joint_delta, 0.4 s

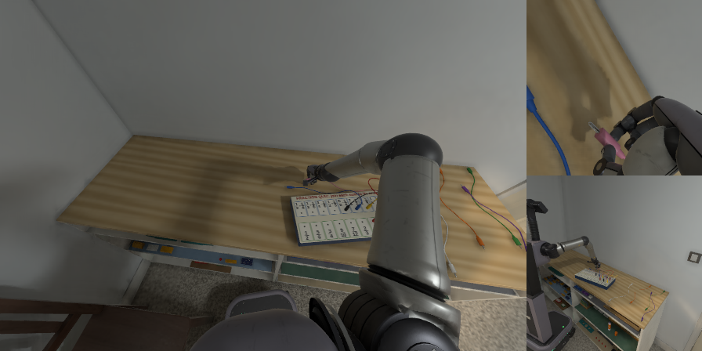R joints 111 31 7 84 -4 8 -28, 571 -290 22, 0 -1 -100, 100 -1 0, 0, tips 15 29 89, 16 47 91, 6 37 55, -8 34 50. Torso joints 788. Base. Head -8 52. Camera 126 -13 674, 61 -8 -79, -14 -99 0

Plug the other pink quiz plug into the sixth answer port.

R751414345691449517427501t502515492i503486490m500500498r500501498 B500500500
